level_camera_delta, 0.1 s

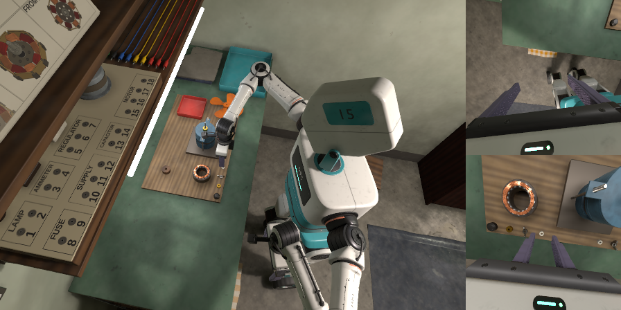R 24 1185 727, 0 100 0, 17 0 99, 44. L 191 1023 240, 0 100 0, -9 0 100, 128. Base. Camera 2103, 5 84 54, 100 -6 0

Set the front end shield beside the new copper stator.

R490451515500500499500 L500500500 B500500500
